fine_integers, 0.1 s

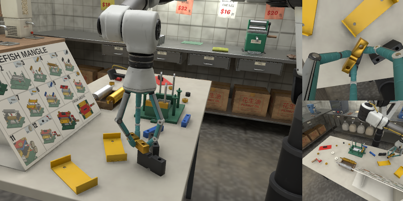R 494 -59 72, 1 0 -100, -94 -33 -1, 31, tips 0 -9 200, 23 16 200, -23 16 199. Base. Camera 628 553 413, -25 -91 -34, -97 24 6
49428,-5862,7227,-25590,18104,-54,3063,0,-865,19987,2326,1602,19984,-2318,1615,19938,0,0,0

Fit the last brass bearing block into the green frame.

46134,-12328,9915,-26634,16661,36,1571,0,1756,18853,2047,-357,19649,-2032,-325,19599,-1,14,1
